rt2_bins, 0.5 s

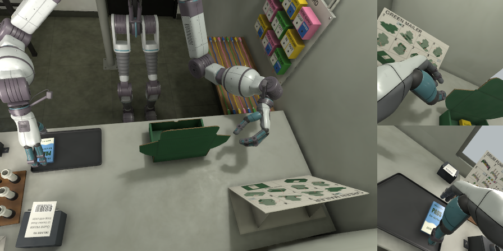R 656 -430 58, 0 0 -100, 100 2 0, 119, tips 21 -12 152, 30 128 154, 6 129 154. L 762 358 189, 25 -85 -47, -96 -28 -1, 24, tips 21 -36 153, 30 -80 154, 6 -80 154. Base. Camera 1132 -73 1005, -46 23 -86, 19 97 16

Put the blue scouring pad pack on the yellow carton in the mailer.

0 128 128 107 128 128 128 0 128 128 128 128 128 128 128 128 128 128 128 128 128 128 128 204 128 128 128 128 128 128 128 128 128 128 128 128
